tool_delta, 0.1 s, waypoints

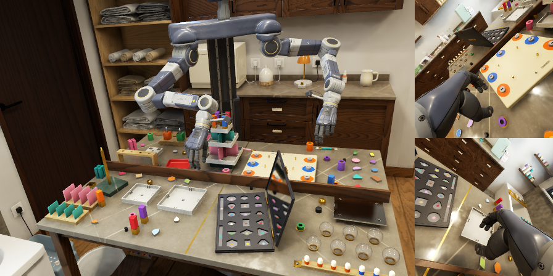R -84 620 1161, -2 100 0, -50 -1 -86, 40, tips 14 19 124, 24 74 125, 7 75 126, -10 40 66, -21 39 59. L 442 628 1313, -3 100 -2, 51 3 86, 42, tips 15 -18 124, 23 -75 125, 6 -75 125, -10 -40 66, -22 -39 60. Base. Camera 752, -4 40 91, 100 9 0

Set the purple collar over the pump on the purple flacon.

R499499499500500500501t500500500i500500500m500500500r500500500l500501499 L483532541500500500501t500502500m500500500r500499500l500500500 B500500500
